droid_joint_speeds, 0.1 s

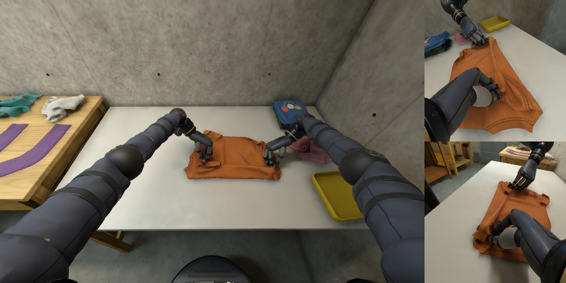R joints 63 28 -77 29 119 -95 -81, 528 -267 35, -49 5 -87, 8 100 2, 0, tips 15 39 125, 22 52 126, 6 53 127, -13 47 122, -28 49 109. L joints 62 3 -60 25 97 -85 -70, 562 36 33, -40 -1 -92, -1 100 0, 0, tips 16 -41 125, 22 -55 127, 6 -50 126, -13 -47 122, -27 -49 109. Torso joints 719. Base. Head 0 49. Camera 129 0 648, 66 0 -75, 0 -100 0

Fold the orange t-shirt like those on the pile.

[0.00, 0.03, 0.01, 0.06, 0.00, 0.03, 0.01, 1.00, 0.000, 0.000, 0.000, 0.000, 0.000, 0.000, 0.000, 0.000, 0.000, 0.000, 0.000, 0.000, 0.000, 0.000, 0.000, -0.01, 0.02, 0.00, 0.05, 0.00, 0.00, 0.02, 1.00, 0.000, 0.000, 0.000, 0.000, 0.000, 0.000, 0.000, 0.000, 0.000, 0.000, 0.000, 0.000, 0.000, 0.000, 0.000, 0.000, 0.000, 0.000, 0.00, 0.00, 0.00]
